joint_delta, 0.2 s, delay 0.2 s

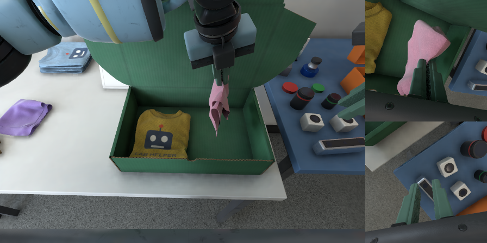R joints 148 72 -103 128 96 -89 -14, 427 -322 989, 20 0 -98, 92 -35 19, 19. L joints 127 6 -83 86 91 -84 88, 509 -85 991, 14 -23 -96, 10 -96 25, 3. Torso joints 367. Base. Head 0 54. Camera 201 0 1258, 58 0 -81, 0 -100 0

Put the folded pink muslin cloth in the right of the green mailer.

R500500500500501500500500 L467411489405464538498498
